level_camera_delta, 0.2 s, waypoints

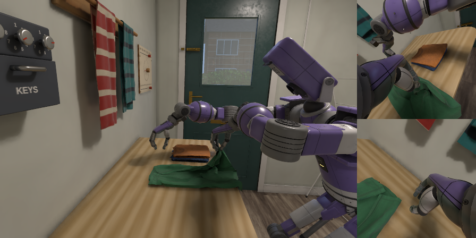R -89 346 911, -5 99 -10, -99 -7 -15, 28, tips 15 26 125, 21 68 125, 4 68 125, -13 69 121. L 202 319 841, -4 100 7, 79 7 -61, 0, tips 13 -42 123, 16 -55 125, 4 -55 124, -13 -50 122. Base. Camera 449, 0 21 98, 100 -2 0

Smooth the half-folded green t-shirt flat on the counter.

R500500500500500500501t500500500i500499500m500500500r500500500 L498504481500498500500t506474487i503518492m501506497r500500500
